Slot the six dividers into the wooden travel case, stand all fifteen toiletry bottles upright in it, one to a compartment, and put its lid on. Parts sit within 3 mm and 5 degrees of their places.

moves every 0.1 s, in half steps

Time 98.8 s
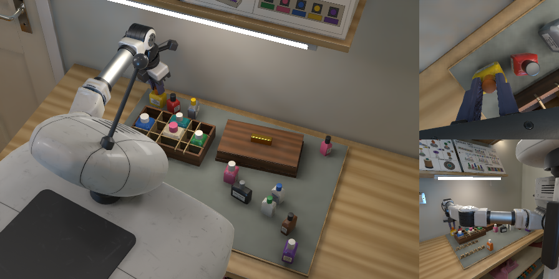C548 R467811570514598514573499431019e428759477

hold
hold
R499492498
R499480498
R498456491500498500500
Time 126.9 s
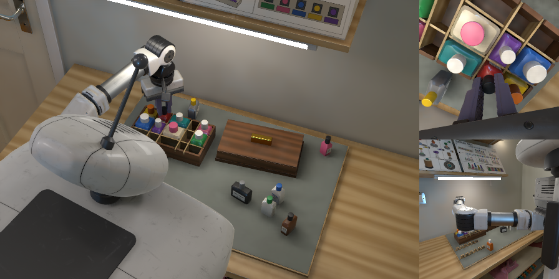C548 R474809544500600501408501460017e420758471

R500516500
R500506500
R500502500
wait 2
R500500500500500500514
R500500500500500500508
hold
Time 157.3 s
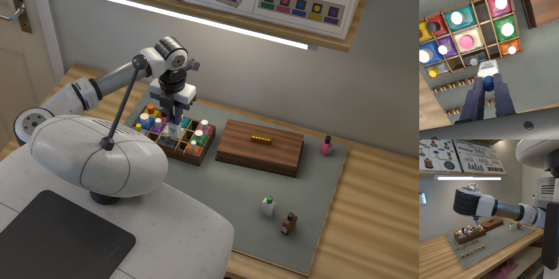C548 R480787516501600499591499458014e411738459

R422500543500492500500
R439508532501492502500
R462516522
R481518512500498500500
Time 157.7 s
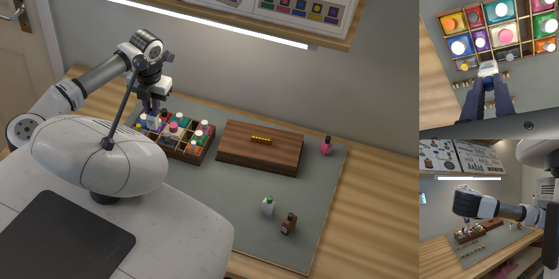C548 R467789524500600499593499463014e408739455

R495516504
R500514500
R500510500
R500504500
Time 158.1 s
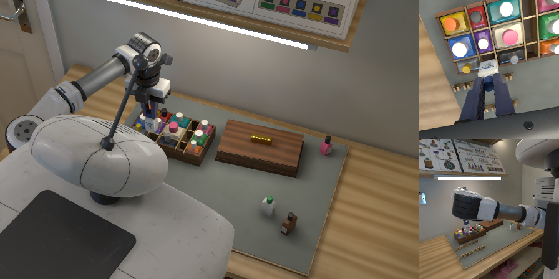C548 R466792524501600499593499463014e408740455

hold
hold
R501512502
R501528502501500502500
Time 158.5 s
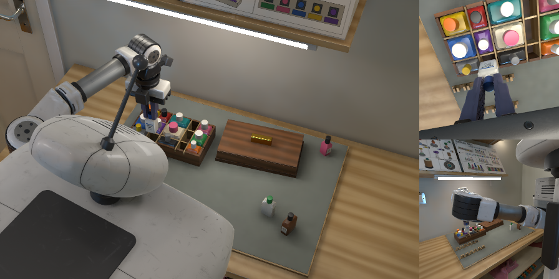C548 R466794524501600499593499463014e408741456

R501536502
R500536500
R500538500
R500540500
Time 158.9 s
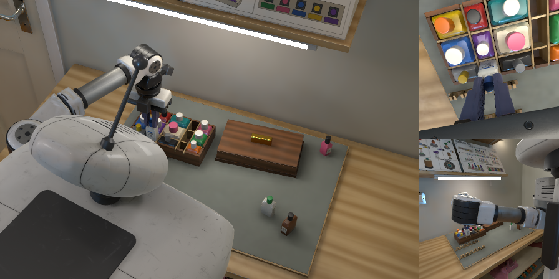C548 R466802524500600500593500463014e407744456

R500542500
R500538500
R500528500
R500516500
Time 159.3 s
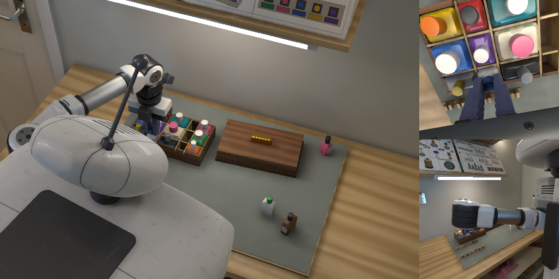C548 R466809524500600500593500463014e406748457

R500508500
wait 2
R500500500500500500515
R500500500500500500511
hold
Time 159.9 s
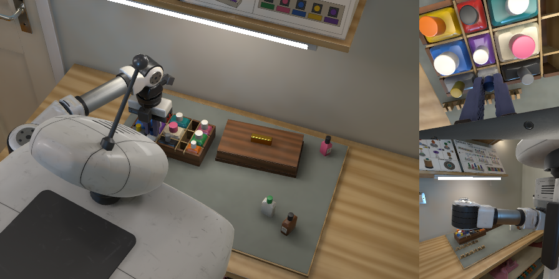C548 R466810524500600500593500463017e406748457

hold
R500498500
R500484500
R502470499500502500500
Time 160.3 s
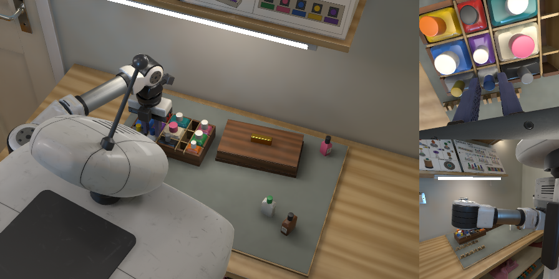C548 R466809524500600500593500463025e406748457

R513466490500508500500
R527468479500516500500
R550480463500528500500
R569494449500540500500
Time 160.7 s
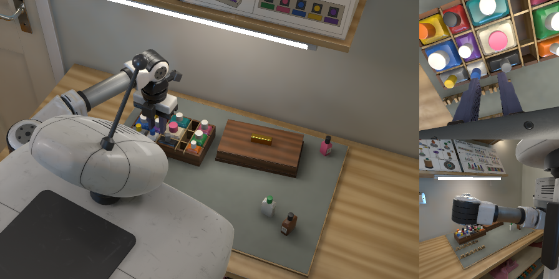C548 R472802520500600500588500452025e407744457

R580502437500548500500
R583500435500550500500
R583500435500550500500
R583502435497550500500
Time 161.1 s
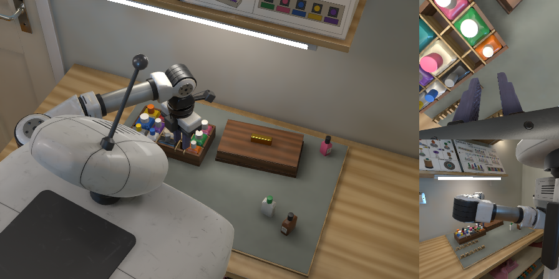C548 R488802508500600501568500427025e412744461

R585502436497550500500
R586500435500550500500
R585500433500550500500
R583500435499550498500
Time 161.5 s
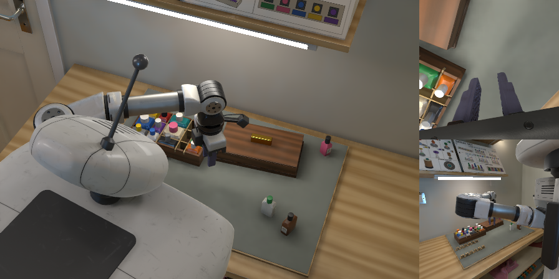C548 R506802494500600500536501407025e421743469

R585500436499550498500e565506543
R585500436500550500500e573506544
R583502435500550500500e579506542
R583502435499548498500
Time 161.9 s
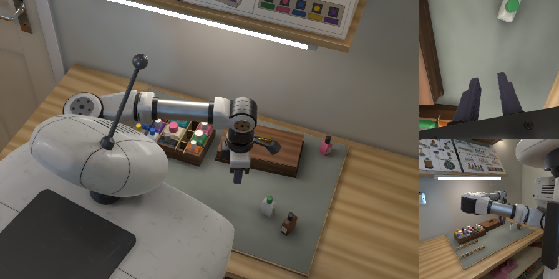C548 R527802478500600500494500400025e437744479

R585500433499548498500
R585500433500550500500
R582500436500550500500
R578502441499546498500
